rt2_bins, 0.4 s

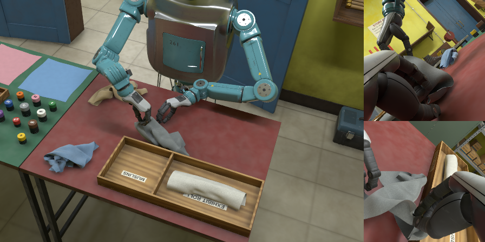R 570 -42 875, 0 -1 -100, 23 97 -1, 0, tips 16 42 123, 21 56 124, 4 57 124. L 457 8 789, 57 -35 -74, -63 39 -67, 27, tips 15 -26 124, 21 -67 125, 4 -68 125. Base. Camera 1644 384 2025, -69 -17 -70, -29 95 6

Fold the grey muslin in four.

0 128 128 128 128 128 128 255 128 128 128 128 128 128 128 128 128 135 124 126 128 128 128 213 128 123 128 128 132 128 128 131 128 128 128 128
